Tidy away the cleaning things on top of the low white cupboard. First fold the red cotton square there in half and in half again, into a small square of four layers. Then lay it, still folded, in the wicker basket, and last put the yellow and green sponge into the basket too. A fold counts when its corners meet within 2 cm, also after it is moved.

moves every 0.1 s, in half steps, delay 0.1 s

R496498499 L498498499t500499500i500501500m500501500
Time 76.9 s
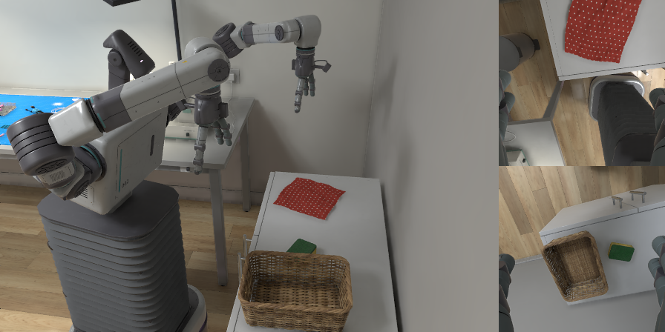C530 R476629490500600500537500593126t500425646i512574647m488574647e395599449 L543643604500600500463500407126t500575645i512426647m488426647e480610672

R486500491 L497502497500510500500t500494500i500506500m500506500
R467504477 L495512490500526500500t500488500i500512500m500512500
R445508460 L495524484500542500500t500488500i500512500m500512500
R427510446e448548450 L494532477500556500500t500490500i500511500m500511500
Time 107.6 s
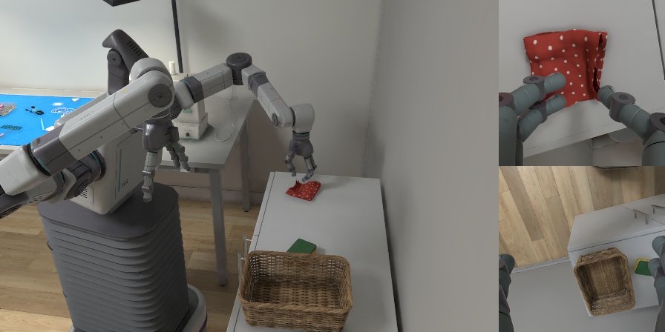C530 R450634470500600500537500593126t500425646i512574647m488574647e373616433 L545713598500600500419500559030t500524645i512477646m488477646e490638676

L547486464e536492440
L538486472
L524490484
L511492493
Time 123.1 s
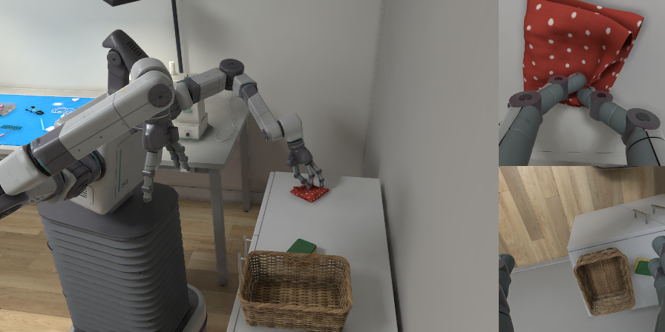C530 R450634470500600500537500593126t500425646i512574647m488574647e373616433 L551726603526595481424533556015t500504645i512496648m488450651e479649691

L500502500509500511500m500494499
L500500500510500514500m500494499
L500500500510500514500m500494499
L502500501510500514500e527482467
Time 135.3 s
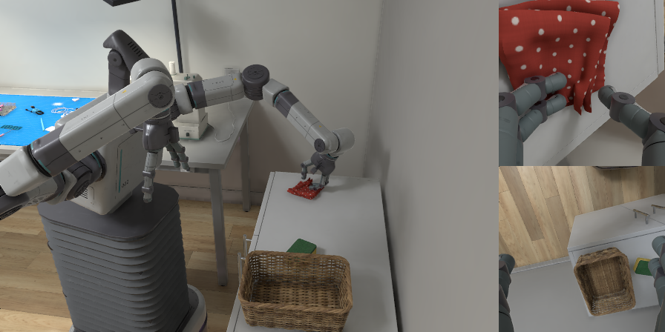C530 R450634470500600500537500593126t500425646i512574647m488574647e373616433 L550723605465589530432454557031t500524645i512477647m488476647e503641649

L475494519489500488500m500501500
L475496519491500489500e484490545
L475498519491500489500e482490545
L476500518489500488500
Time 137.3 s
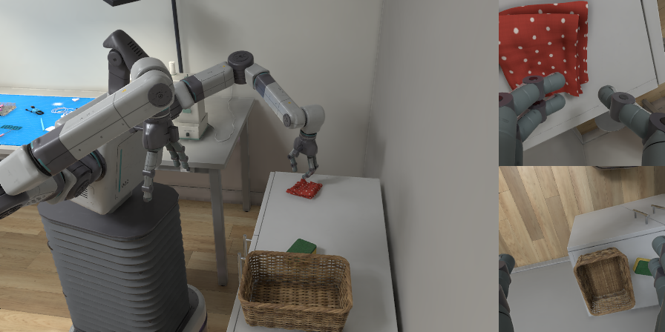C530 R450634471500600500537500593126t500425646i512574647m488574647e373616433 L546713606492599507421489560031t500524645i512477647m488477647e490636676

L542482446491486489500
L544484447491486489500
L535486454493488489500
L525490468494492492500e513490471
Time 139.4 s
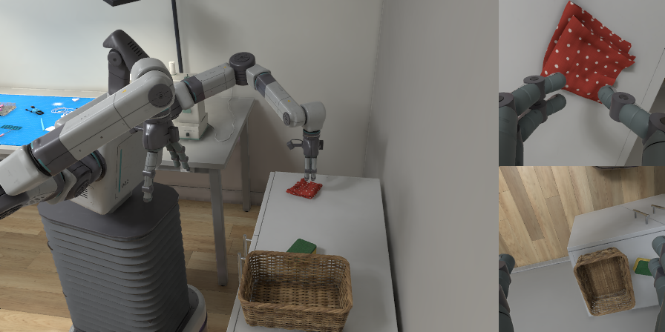C530 R450634470500600500537500593126t500425646i512574647m488574647e373616433 L550712599500600500523500597030t500524645i512477646m488477647e491637675

L482502511500578500500e495506511
L484500510500578500500e495508511
L484500510500580500500e495508511
L484500512501580498500e496504507
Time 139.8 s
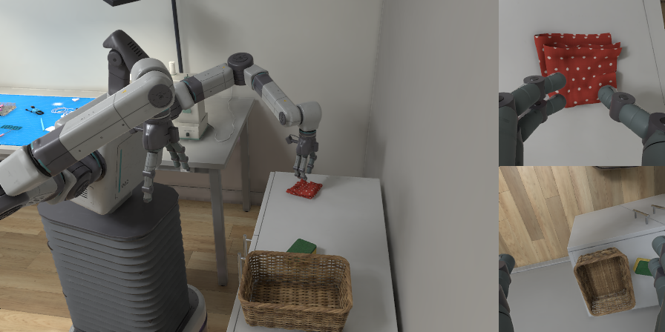C530 R450634470500600500537500593126t500425646i512574647m488574647e373616433 L547713601500600500571500570030t500524645i512477646m488477647e489639678

L483502514501580498500
L484498512500578500500
L482500509500582500500
L484500510500580500500e496506507
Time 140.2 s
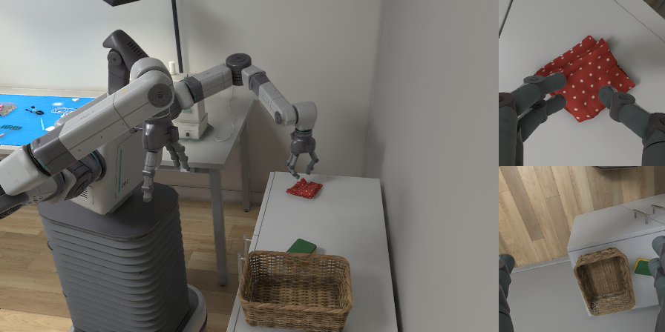C530 R450634470500600500537500593126t500425646i512574647m488574647e373616433 L543713603500600500599500512030t500524645i512477646m488477647e487641681

L484502510500578500500e496502505
L484500510500576500500e493498508
L484500512500574500500
L487498508500564500500
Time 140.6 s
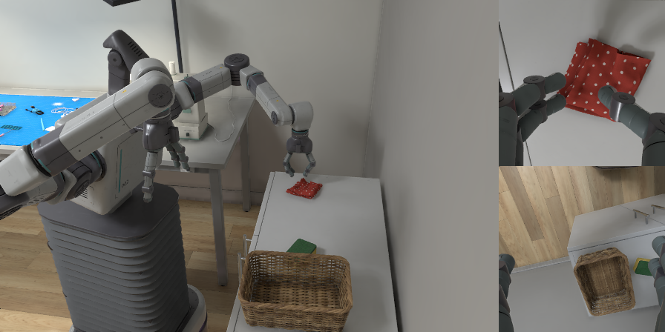C530 R450634470500600500537500593126t500425646i512574647m488574647e373616433 L541714605500600500593500464030t500524645i512477646m488477647e485641684

L489500507500546500500
L494500505500528500500
hold
L498496499
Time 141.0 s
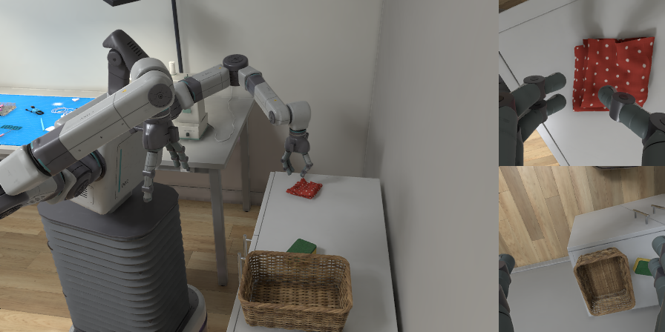C530 R450634470500600500537500593126t500425646i512574647m488574647e373616433 L540714606500600500583500444030t500524645i512477646m488477647e484642685

hold
hold
hold
L496516501
L495536503500502500500
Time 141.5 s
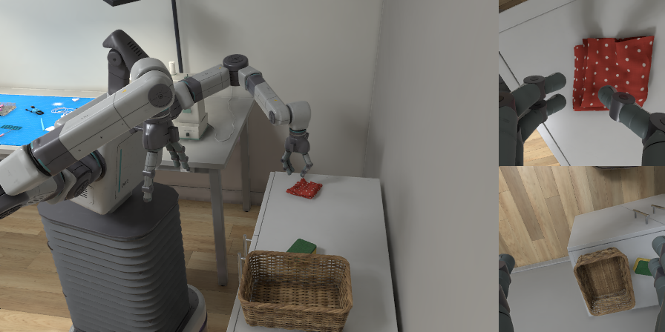C530 R450634470500600500537500593126t500425646i512574647m488574647e373616433 L540714606500600500583500444030t500524645i512477646m488477647e484643685

L495548503
L495546503500502500500
L497536501
L497524501e507498492
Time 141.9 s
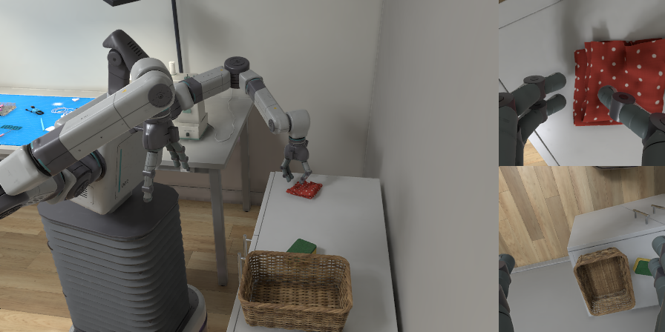C530 R450634470500600500537500593126t500425646i512574647m488574647e373616433 L539724606500600500582501443030t500524645i512477646m488477647e485646685

L497512501e507498492
hold
hold
hold
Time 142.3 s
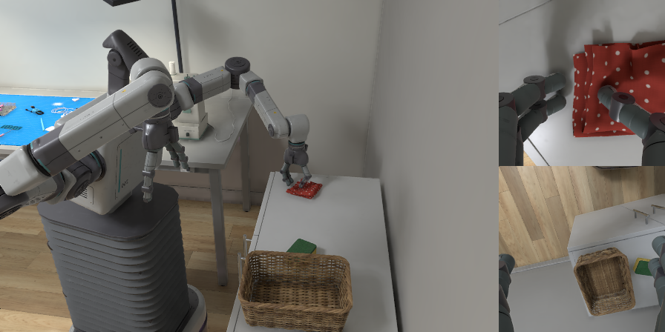C530 R450634470500600500537500593126t500425646i512574647m488574647e374616433 L539726606500600500582500443030t500524645i512477646m488477647e485645684

Lt500498500i500502500m500503500
L497500501t500496500i500505500m500505500
Lt500496500m500505500
Lt500496500i500505500m500505500
Lt500496500i500505500m500505500
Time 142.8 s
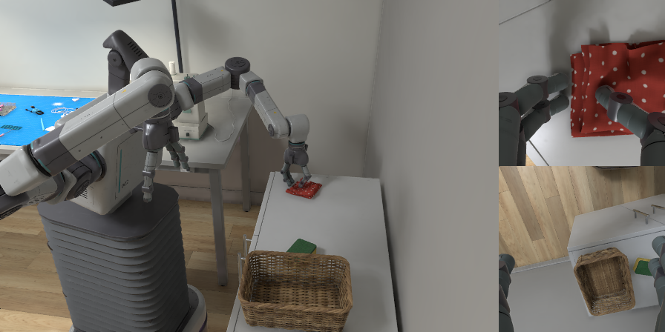C530 R450634470500600500537500593126t500425646i512574647m488574647e374616433 L539726606500600500582500443022t500521645i512481646m488482647e485645684

Lt500496500i500505500m500505500
Lt500496501i500505500m500505500
Lt500496501i500505500m500505500
L497502501t500496500i500505500m500505500
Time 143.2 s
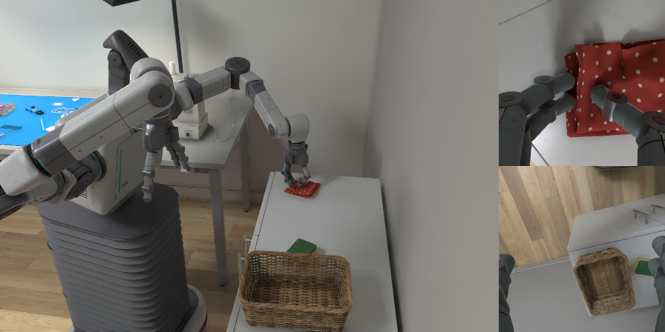C530 R450634470500600500537500593126t500425646i512574647m488574647e374616433 L539726606500600500582500443011t500515645i512487647m488488647e485645684

Lt500495500i500505500m500505500
Lt500495500i500505500m500505500
Li500505500m500505500
Lt500496500i500505500m500505500
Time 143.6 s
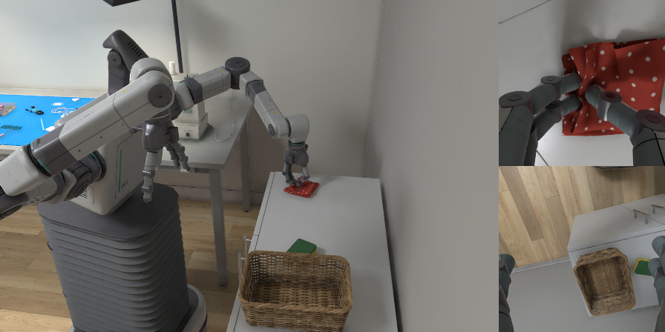C530 R450634470500600500537500593126t500425646i512574647m488574647e374616433 L539726606500600500582500443001t500510645i512493647m488493647e485645684

Lt500496501i500506500m500506500
Lt500496500i500506499m500506499
Lt500499500i500502499m500503499
Lt500495498i500505498m500506498
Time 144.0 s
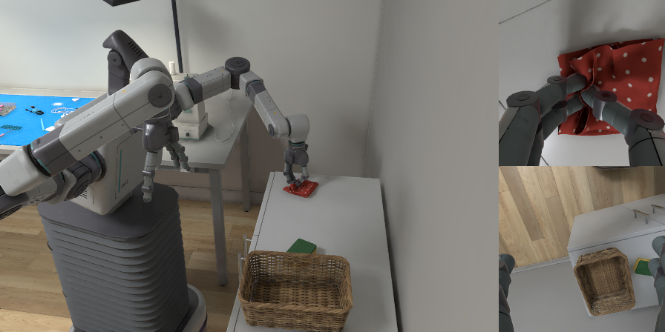C530 R450634470500600500537500593126t500425646i512574647m488574647e374616433 L539726606500600500582500443000t500508646i512496647m488496648e485645684

Lt500491496i500508496m500508496
Lt500490496i500509496m500509496
hold
hold
L497498501500500500500
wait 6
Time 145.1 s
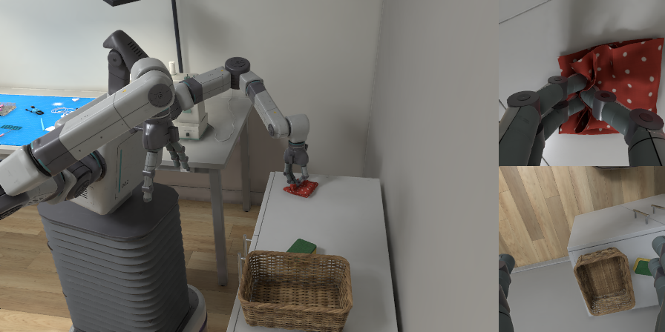C530 R450634470500600500537500593126t500425646i512574647m488574647e374616433 L539726606500600500582500443000t500508645i512496647m488497647e485645684

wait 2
L497500501t500496498i500503498m500503498
L497502503t500503499i500494499m500494499
Lt500508500i500489500m500489500
Lt500509500i500489500m500488500
Lt500509501
Lt500508501i500497500
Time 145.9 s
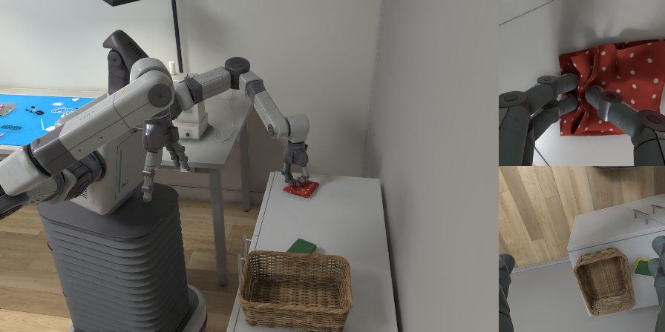C530 R450634470500600500537500593126t500425646i512574647m488574647e374616433 L539727607500600500582500443011t500514644i512486646m488486647e485645685

Lm500498500
hold
Lt500503501i500501500m500501500
Lt500497500i500503499m500504499
Lt500493498i500505498m500506498
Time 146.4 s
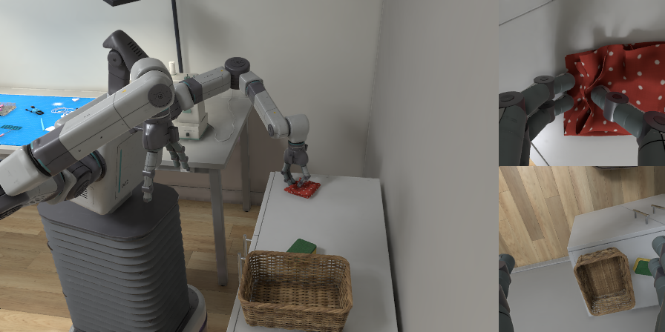C530 R450634470500600500537500593126t500425646i512574647m488574647e374616433 L539727607500600500582500443012t500516645i512487646m488487646e485645685

Lt500493498i500506498m500506498
Lt500501501i500497501m500497501
Lt500505503
Lt500506503
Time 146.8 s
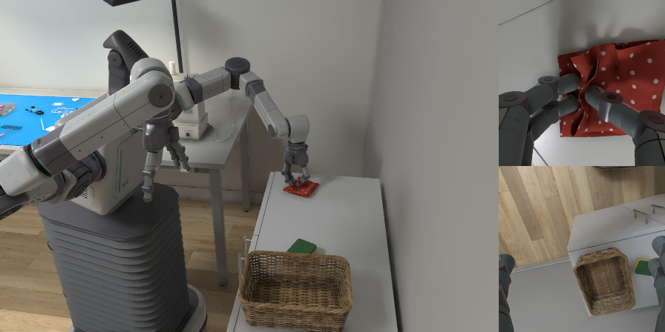C530 R450634470500600500537500593126t500425646i512574647m488574647e374616433 L539727607500600500582500443009t500513644i512487646m488487646e485645685

Lt500506503
hold
L500496500t500505502
L500478500501500503500t500505502
L507462498503500505500
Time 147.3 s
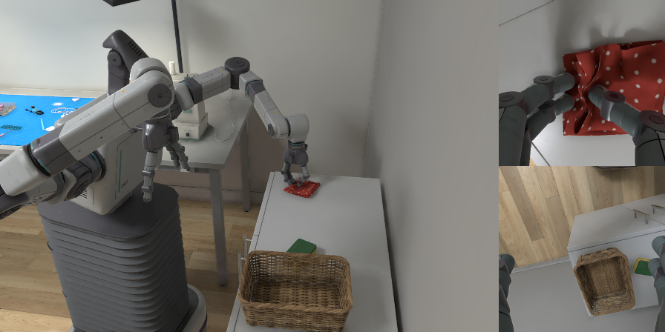C530 R450634470500600500537500593126t500425646i512574647m488574647e374616433 L539725607500600500582500443016t500518647i512485647m488485647e485645685

L525462495507496511500t500500499
L540476492512494521500t500498499
L545498489516492524500t500497499
L540516492514492521500t500498499
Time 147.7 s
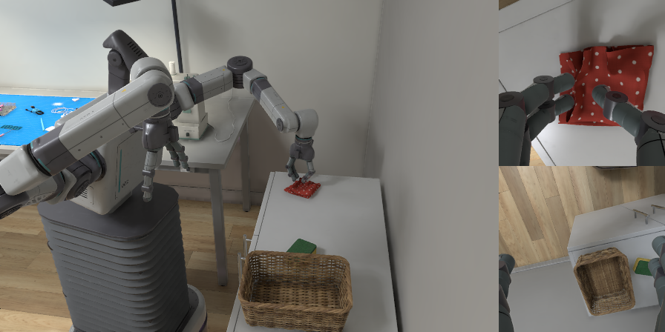C530 R450634470500600500537500593126t500425646i512574647m488574647e374616433 L545720605489599506583512446016t500518646i512485647m488485647e492642674

L521528498e528500450
L500526506502498501500e509506486
L493516510493500487500e489506522
L493506508488500477500
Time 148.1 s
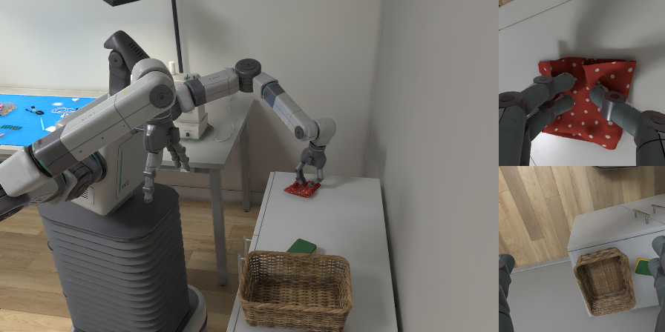C530 R450634470500600500537500593126t500425646i512574647m488574647e373616433 L549726605483598510584520450014t500516645i512485647m488485647e495643670

L492506504485500474500
L495504503486500477500t500501501
L496504501492500487500
L497502501
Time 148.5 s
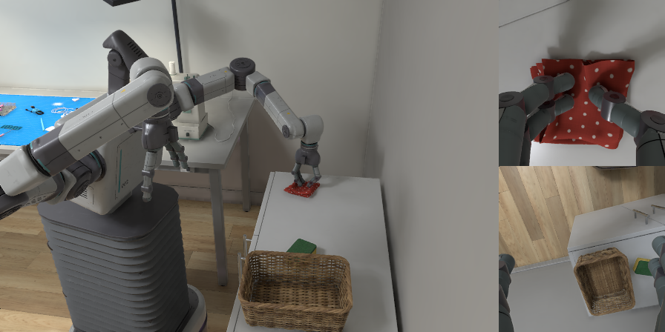C530 R450634470500600500537500593126t500425646i512574647m488574647e374616433 L548726606500600500586500448013t500515645i512485647m488485647e489644679

Lt500502501
hold
L497502501t500506501i500497500m500496500
L495502503t500512501i500491500m500490500
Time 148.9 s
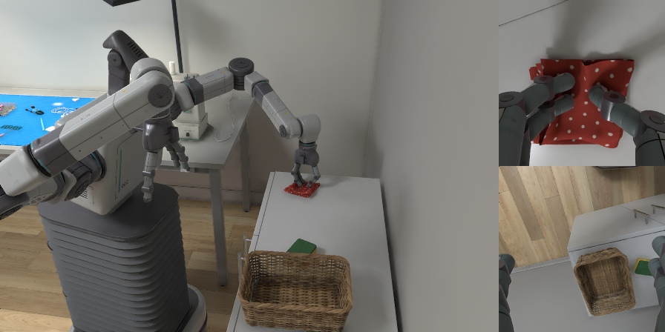C530 R450634470500600500537500593126t500425646i512574647m488574647e374616433 L548726606500600500586500448014t500516645i512485646m488485646e489644679

L492502506t500513500i500489500m500489500
L490500505t500512500i500490500m500490500
L492500506t500510500i500492500m500492500
L492500504t500506501
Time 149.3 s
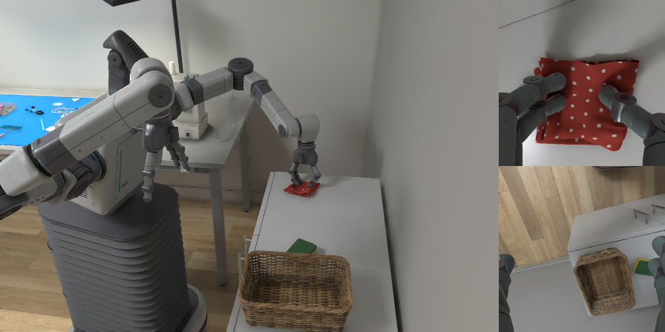C530 R450634470500600500537500593126t500425646i512574647m488574647e374616433 L547726606500600500586500448036t500528645i512475646m488475646e488645681

Lt500499500i500501500m500500501
L495500503t500493499i500505500m500505500
Lt500489498i500508499m500508499
hold
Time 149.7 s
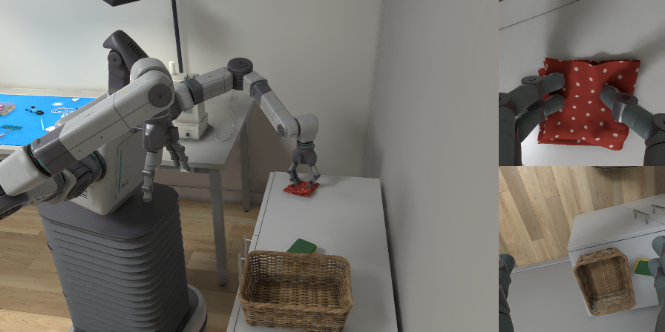C530 R450634470500600500537500593126t500425646i512574647m488574647e374616433 L546727607500600500586500448028t500523644i512478646m488478646e488645681

Lt500494499i500505499m500505499
Li500503500m500503500
Lt500500501
Lt500502501i500500501m500500501
Lt500509502
hold
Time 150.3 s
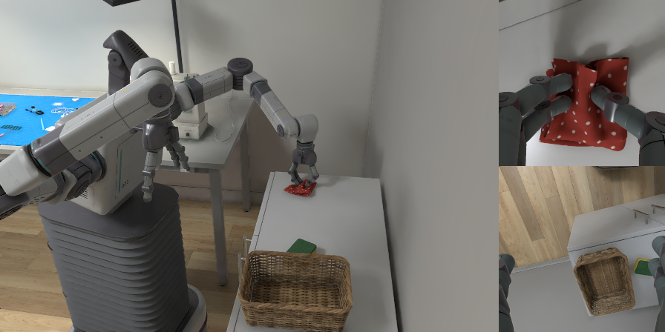C530 R450634470500600500537500593126t500425646i512574647m488574647e374616433 L546727607500600500586500448019t500518644i512483645m488482645e488645681

Lt500508501
Lt500508501
Lt500508501
Lt500508500
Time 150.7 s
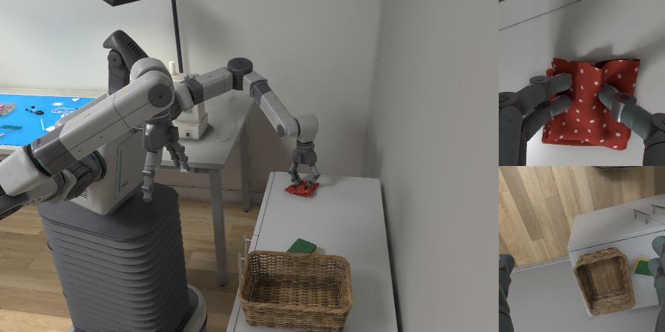C530 R450634470500600500537500593126t500425646i512574647m488574647e374616433 L546726607500600500586500448028t500527645i512483646m488482646e488645681

Lt500507500
hold
hold
hold
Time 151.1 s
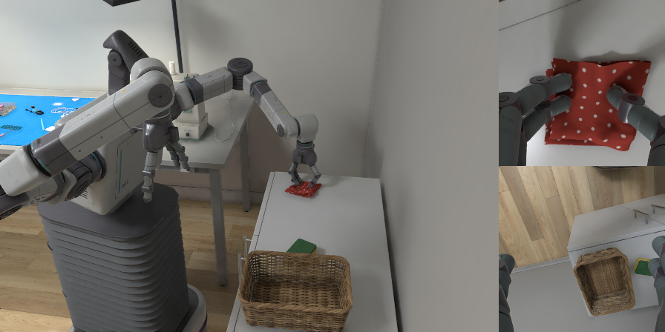C530 R450634470500600500537500593126t500425646i512574647m488574647e374616433 L546727607500600500586500448034t500534645i512483646m488482646e488645681

L497484501
L497466501
L498454499
L497454501
L497470501
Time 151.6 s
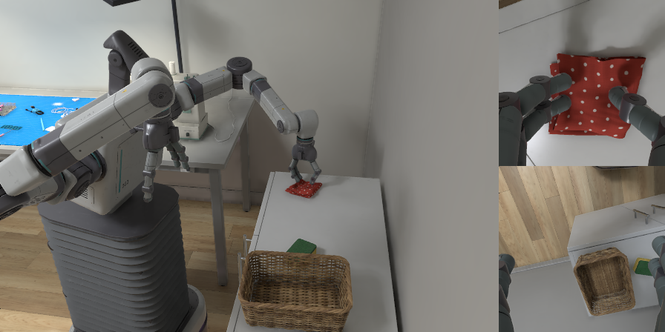C530 R450634470500600500537500593126t500425646i512574647m488574647e374616433 L546719607500600500586500448035t500535645i512482646m488482646e487643682

hold
hold
hold
L493498489498494499500t500497501i500487501m500487501
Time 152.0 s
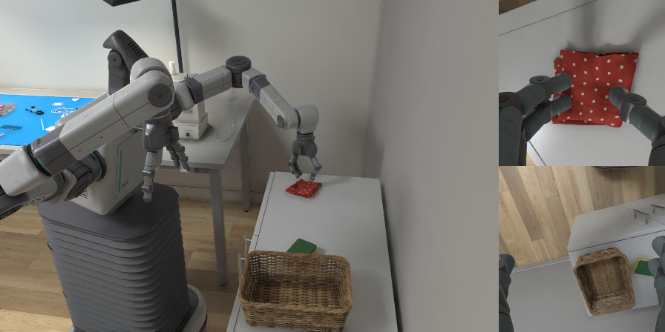C530 R450634470500600500537500593126t500425646i512574647m488574647e374616433 L546718607500600500586500448035t500535645i512482646m488482646e487643682

L486500477498488499500t500503501i500481501m500481501
L484500470497486501500t500506500i500480500m500480500
L483502467497484501500i500487500m500487500
L483502467497482501500m500494500
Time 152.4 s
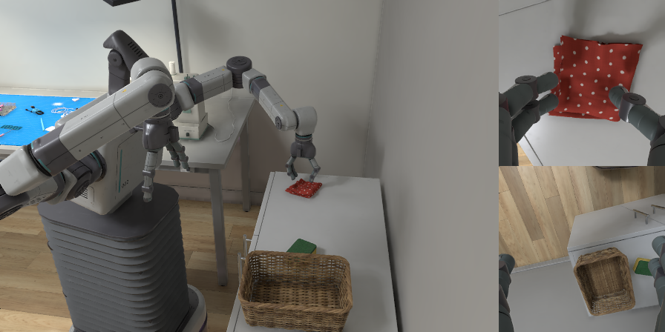C530 R450634470500600500537500593126t500425646i512574647m488574647e374616433 L544719601500600499590500457059t500539646i512463646m488463646e488643680

L482502469497484501500
L482500469496484501500t500501500
L482502469496484501500
L484502472497484501500e512494481
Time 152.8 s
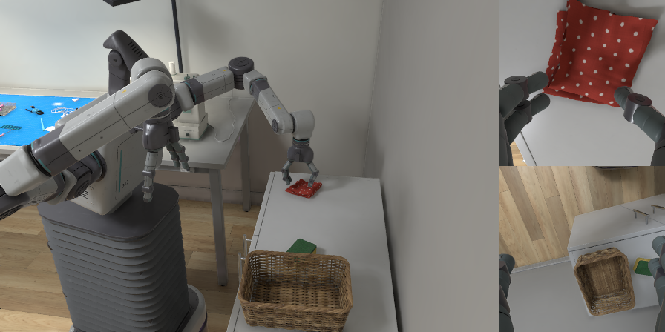C530 R450634470500600500537500593126t500425646i512574647m488574647e374616433 L540720594499600496595499468063t500540645i512461647m488461647e490643678

L486504477497488501500e513494479
L492512487497492501500
L497522497
L499528502
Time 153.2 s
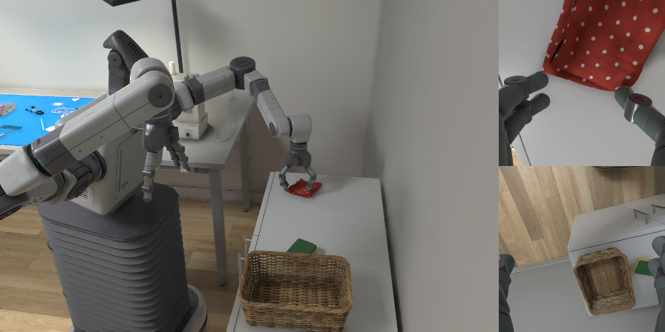C530 R450634470500600500537500593126t500425646i512574647m488574647e373616433 L539722591499600495597500474063t500541645i512461647m488461647e491643676

L499528502
L500516500
hold
hold
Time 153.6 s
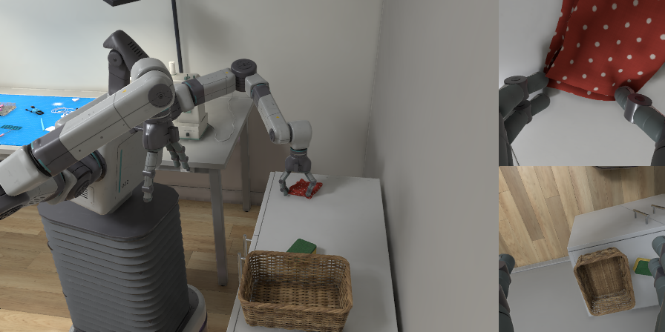C530 R450634470500600500537500593126t500425646i512574647m488574647e373616433 L539726591499600495597500474063t500540645i512460647m488461647e492645676

hold
L499496502502498507500
L500494500504498514500
L501494498503498511500
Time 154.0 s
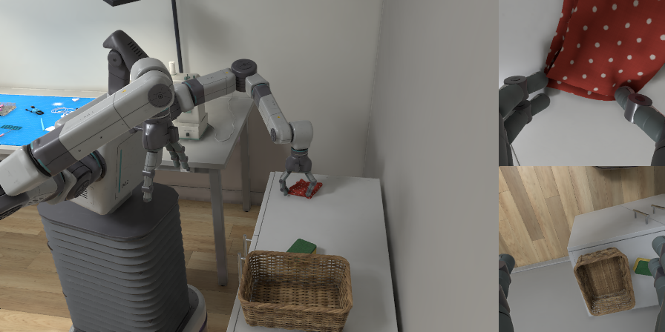C530 R450634470500600500537500593126t500425646i512574647m488574647e373616433 L539726591494600496597505475063t500541645i512460647m488461647e493644674

hold
L497498501
hold
Lt500497500i500503500m500503500
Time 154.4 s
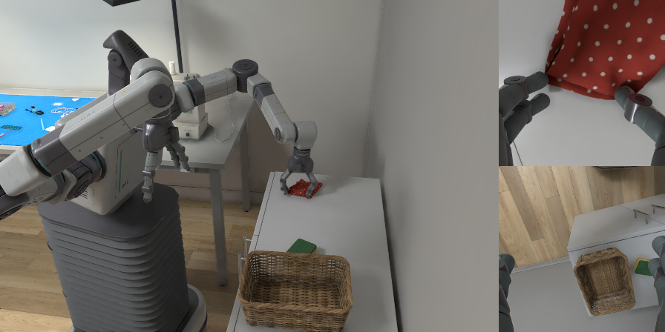C530 R450634470500600500537500593126t500425646i512574647m488574647e374616433 L539726591492600496597507475063t500541645i512460647m488461647e493644673

L502498501i500502500m500502500
L506500500500498500500t500494500i500504500m500505500
L504500499499498496500t500490499i500507499m500507499
L499502502496498492500t500491499i500508499m500508499
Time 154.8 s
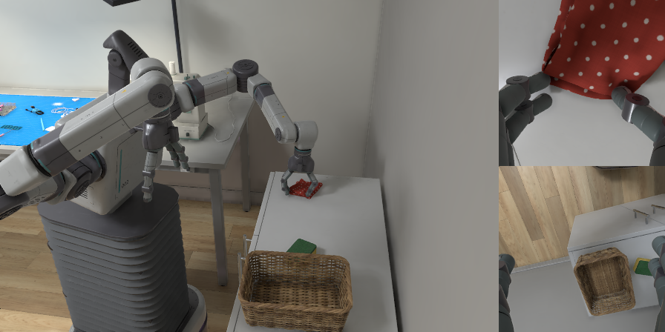C530 R450634470500600500537500593126t500425646i512574647m488574647e373616433 L540726590494600496597504476050t500533645i512466646m488467646e493644673

L495502503495500490500t500493499i500507499m500506499
L497500503497500491500m500504500
L497500501497500495500t500498500i500503500m500503500
Lt500500501
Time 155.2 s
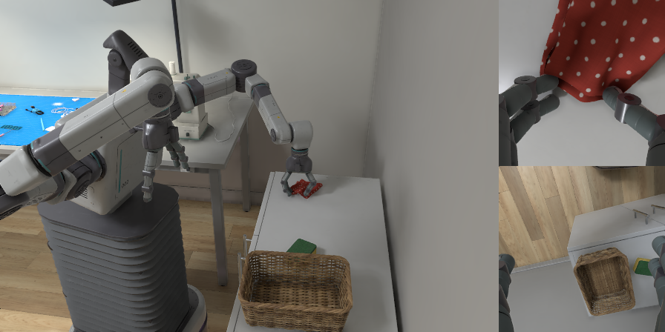C530 R450634470500600500537500593126t500425646i512574647m488574647e373616433 L540727591499600493597499476040t500528644i512471645m488472646e492645676

L498498499i500501501
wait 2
Lm500500501
Lt500509501
hold
Lt500509501
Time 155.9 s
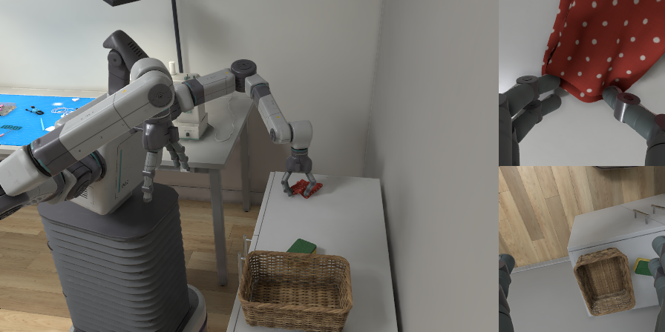C530 R450634470500600500537500593126t500425646i512574647m488574647e374616433 L540726591499600493597499476043t500532646i512472646m488472647e492645676

Lt500509501
Lt500509500
Lt500508500
Lt500507499
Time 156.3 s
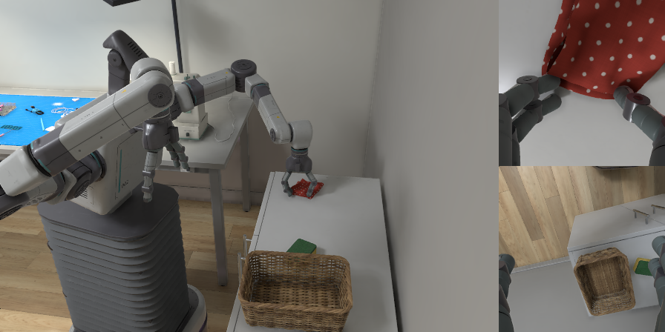C530 R450634470500600500537500593126t500425646i512574647m488574647e374616433 L540726591499600493597499476055t500544646i512472646m488472647e492645676

hold
hold
Lt500502500
hold
hold
